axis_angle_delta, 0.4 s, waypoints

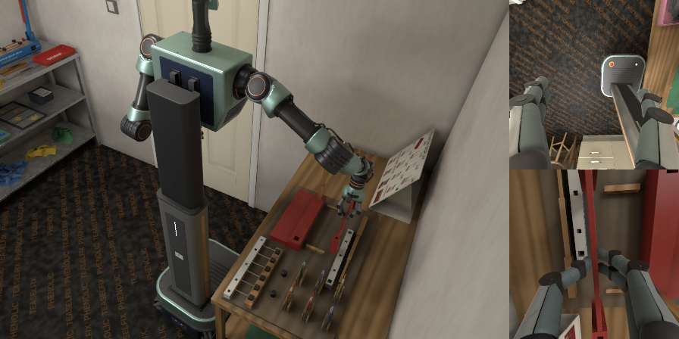R 224 -592 129, -21 -3 -98, -10 99 -1, 2, tips 0 -9 145, 12 10 146, -12 10 146. L 242 255 185, 0 4 -100, -5 -100 -4, 126, tips 0 75 145, 12 -74 147, -12 -74 147. Base. Camera -930 -820 1329, 65 38 -66, 55 -84 5

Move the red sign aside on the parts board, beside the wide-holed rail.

right position: 0.1 0.3 -1.0; rotation: 0.86 -0.31 -0.40 0.3; gripper: 0.0; thumb: 0.0 2.6 -1.6; index: 0.0 -2.3 -1.1; middle: 0.0 -2.1 -1.1
left position: 0.0 -0.1 0.0
base: 0.0 0.0 0.0
